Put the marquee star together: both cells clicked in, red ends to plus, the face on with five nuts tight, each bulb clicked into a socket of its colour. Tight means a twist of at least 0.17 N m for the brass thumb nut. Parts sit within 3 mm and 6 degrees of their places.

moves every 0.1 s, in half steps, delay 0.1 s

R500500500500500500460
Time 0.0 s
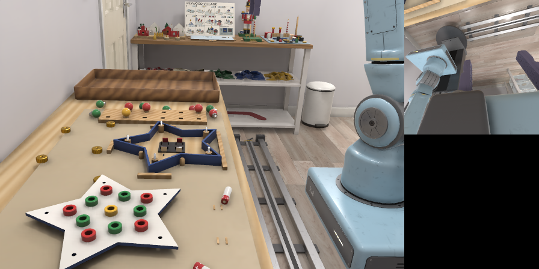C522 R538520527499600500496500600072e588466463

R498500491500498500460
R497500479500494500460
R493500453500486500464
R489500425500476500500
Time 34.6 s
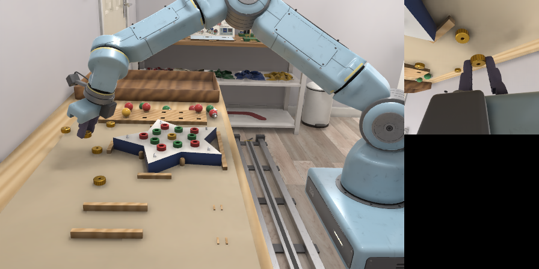C522 R435587461465593512466499406023e524509471

R596502544500484498500
R571500531500488500500
R544500521500494500500
R520502509
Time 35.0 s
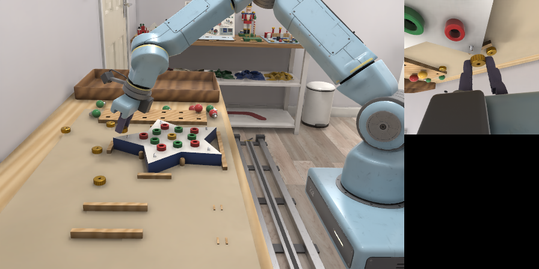C522 R453586469464593509476499403023e538498480

R505500503500498500500
hold
hold
R500504498
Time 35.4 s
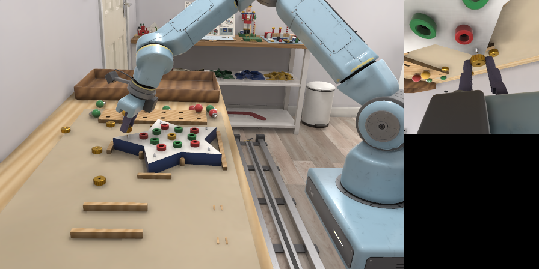C522 R454587470464593508477500403023e540497482

R500508500
R500510500
R500512500
R500512500
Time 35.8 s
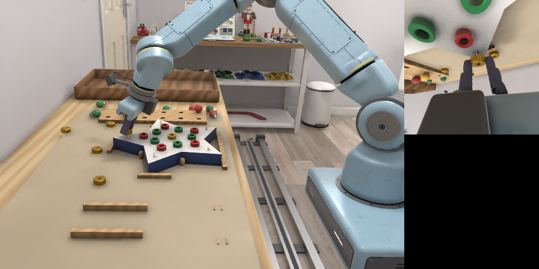C522 R454588470464593508477500403023e540497482

R500512500
R500510500
R500506500
R500504500
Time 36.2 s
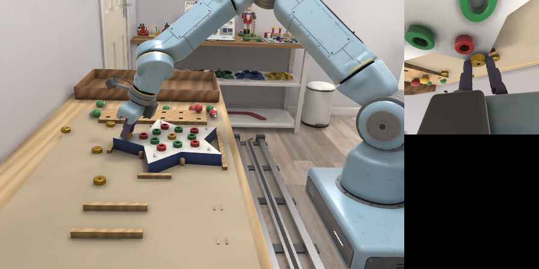C522 R454590470464593508477499403023e539498482

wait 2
R502504500500528500500
R506504499500558498500e483488453
R507504498500580498500
R509504496500594500500
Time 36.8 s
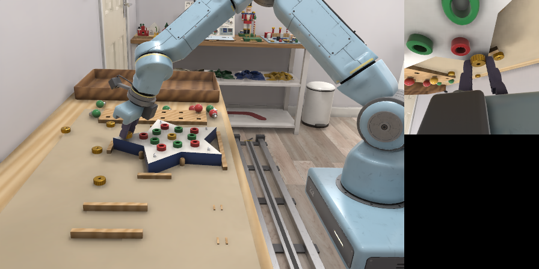C522 R455590470466593515458499409023e537497477

R508504494500606500500
R506504491500610500500
R504504491500612500500
R502504490500612500500e457538465
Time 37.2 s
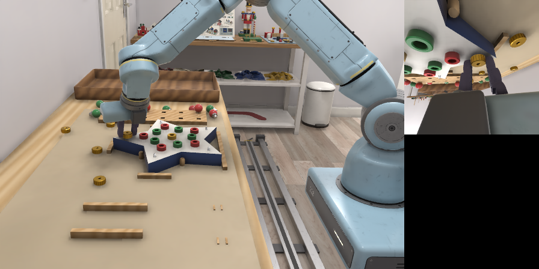C522 R457590469486593534407499463023e530497462

R500504490500610500500
R498504489500610500500
R497504489500614500500
R494502490500612500500
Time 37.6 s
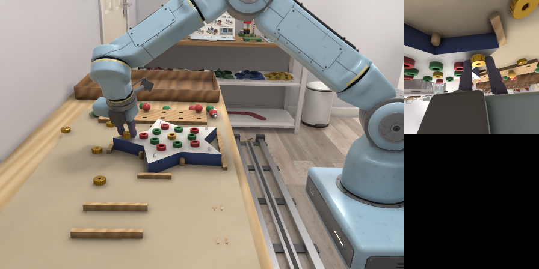C522 R458590466515593533410499544023e522506455

R492502492500610500500
R489502493500610500500
R489502495500612500500e484540525
R488502497500612502500e492526533
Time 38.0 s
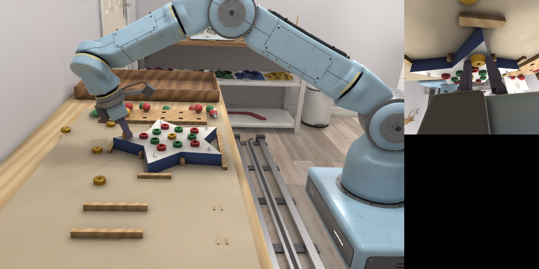C522 R456590464535593510472500596023e515516455

R490502500500612500500e501512531
R489502502500610500500e507498529
R491502504500610500500e516484528
R490502506500608500500
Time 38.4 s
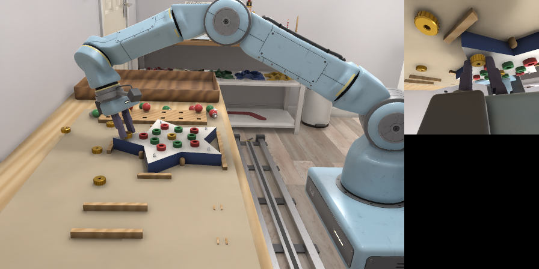C522 R454590464531593481552500586023e515519461

R492502508500608500500
R494502509500610500500
R496502509498612500500
R498502510498614500500
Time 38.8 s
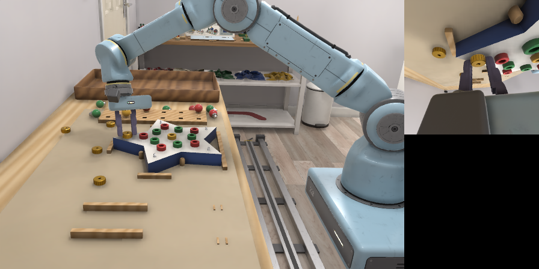C522 R452590465507593465598501522023e520511464

R500502510498610500500
R502500511500612500500
R504500509500610498500
R506500508500610498500
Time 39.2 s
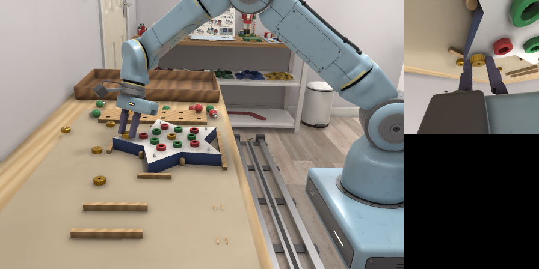C522 R451590468478593470581501441023e527500458

R509500506500608500500
R509500504500602500500
R510500502500598500500
R510500500500592500500
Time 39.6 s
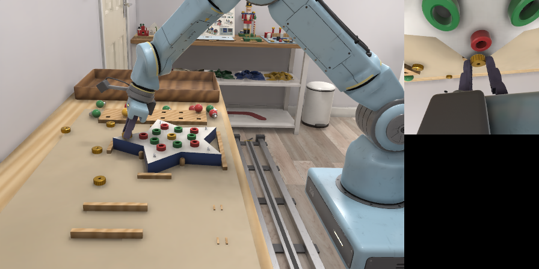C522 R453591469463593494515500401023e529495441

R508500500500588500500
R509500498500580500500
R507500498500568500500e484550404
R503498497502542500500
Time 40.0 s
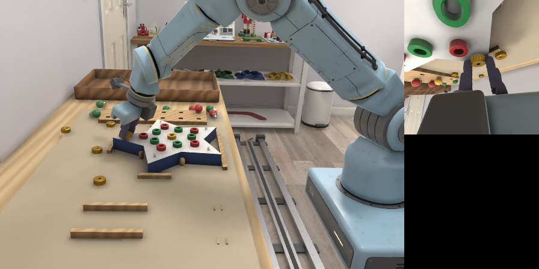C522 R455591469468593517451499413023e527501418

R500498498
hold
hold
R500498500500500502510
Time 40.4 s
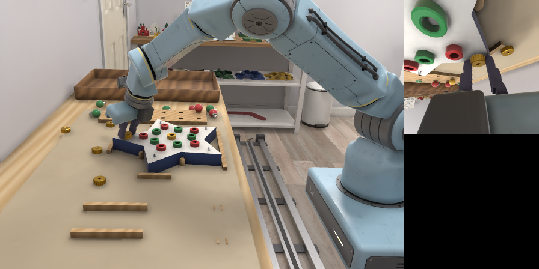C522 R455591469472593523436499424023e526506410

R500498500500500502508
hold
hold
R500502498500500498500
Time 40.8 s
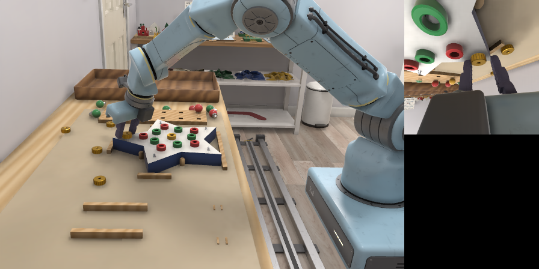C522 R455590469471593523435498424031e526505411

R504504501494500492500
R505506503487498485500
R503506505478494472500
R502504500470488462500
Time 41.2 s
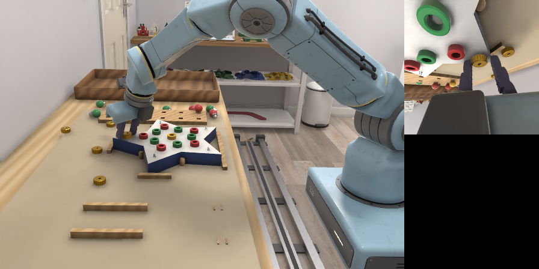C522 R456591469476595518436499423031e524506413

R497500503477466466500
R495498505487440476500
R491500504495416488500
R487500503499400496500
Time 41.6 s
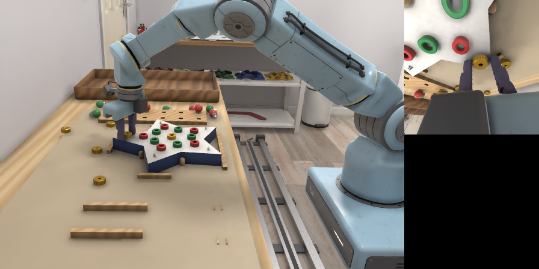C522 R456591470498600501458500409031e519509426

R485500501500392498500
R486500499500390500500
R487498495498388500500
R488500491500390500500
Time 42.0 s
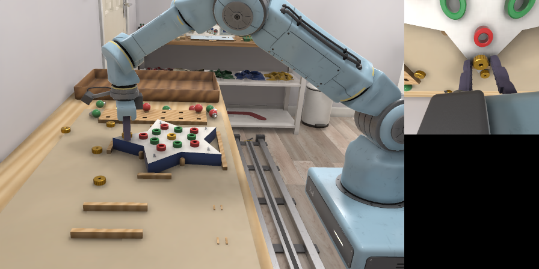C522 R453591470499600500535500406031e519507435

R488500489500390500500
R493500488500388500500
R497500487500390500500
R499500485500390500500
